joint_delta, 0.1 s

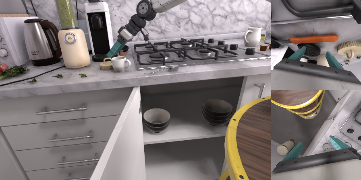R joints -32 20 0 94 -8 71 35, 508 73 1122, 0 0 -100, 0 100 0, 110. L joints 32 61 -73 83 45 26 19, 195 889 951, -34 62 -71, -89 -45 3, 85. Camera -340 251 1117, 66 62 -43, 66 -75 -7

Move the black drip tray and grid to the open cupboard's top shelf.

L504503502496500500501495
